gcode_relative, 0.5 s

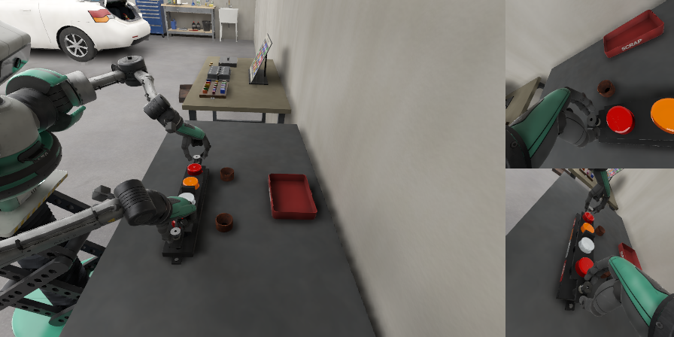R 530 -175 85, 1 -1 -100, 33 95 0, 32, tips 15 23 124, 23 70 125, 6 70 125, -10 40 65, -21 39 60. L 529 170 86, 0 -1 -100, -91 -41 0, 32, tips 15 -23 124, 24 -70 125, 6 -70 125, -10 -40 65, -22 -39 60. Base. Camera 690 -605 596, 5 81 -58, 100 -2 5

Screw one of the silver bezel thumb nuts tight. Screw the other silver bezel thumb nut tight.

T1 G91 G1 X-0.3 Y0.3 Z0.4 A-0.2 B0.1 C39.0 S19.4
T1 M100 (thumb) 0.3 5.3 0.1
T1 M100 (index) 0.0 -7.0 0.1
T1 M100 (middle) 0.0 -5.8 0.1
T2 G91 G1 X0.2 Y0.9 Z0.5 A0.1 B-0.4 C38.9 S17.9
T2 M100 (thumb) 0.2 -6.9 0.0
T2 M100 (index) 0.3 8.5 -0.2
T2 M100 (middle) 0.0 8.5 0.0
